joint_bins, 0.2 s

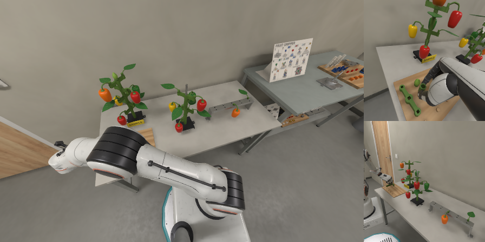R joints -74 49 81 -70 74 129, 406 602 69, 24 24 -94, 76 -65 3, 4, tips 21 49 176, 22 87 178, 9 62 96, -14 58 85, -30 57 77. Torso joints 463. Base. Camera 14 152 801, 60 -6 -80, -9 -100 0

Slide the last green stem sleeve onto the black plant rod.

128 127 128 128 129 126 0 128 128 128 128 128 128 128 128 127 128 128 127 128 128 127 128 128 128 128
